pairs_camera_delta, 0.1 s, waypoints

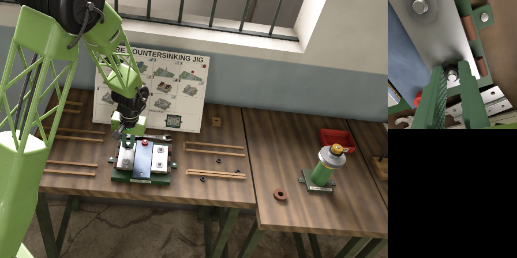R -234 64 1296, -15 71 68, -98 -18 -3, 16. Base. Camera 1003, 15 -72 -68

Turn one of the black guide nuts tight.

position x=+0 y=+0 z=-1 rotation rx=-0.3 ry=+0.9 rz=+1.0 grip=-16 | base forward=+0 left=+0 turn_left=+0.0
